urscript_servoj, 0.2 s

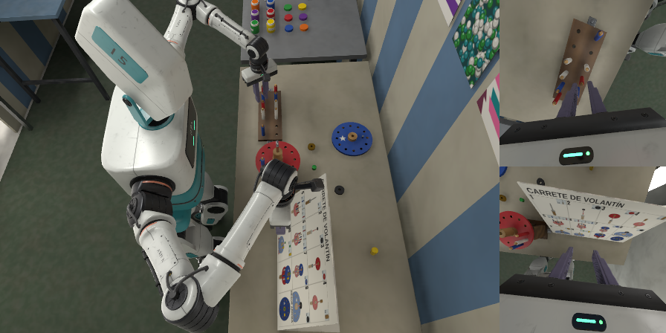R joints 134 55 -112 114 -62 94 60, 379 -249 315, 0 0 -100, -8 -100 0, 48. L joints 111 81 -123 122 86 -77 -25, 350 369 103, 0 0 -100, -91 -42 0, 25. Torso joints 371. Base. Camera 358 -588 1226, -5 49 -87, 100 -4 -8
servoj([2.3314, 0.9611, -1.9507, 1.9950, -1.0895, 1.6425, 1.0472]) # right
rq_move(159) # right
servoj([1.9315, 1.4132, -2.1499, 2.1319, 1.4969, -1.3522, -0.4281]) # left
rq_move(206) # left
set_torso([0.371])
set_base([0.000, 0.000, 0.0000])

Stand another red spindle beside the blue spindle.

servoj([1.9261, 1.4072, -2.1512, 2.1279, 1.4937, -1.3452, -0.4260]) # left
set_base([0.000, 0.000, 0.0004])
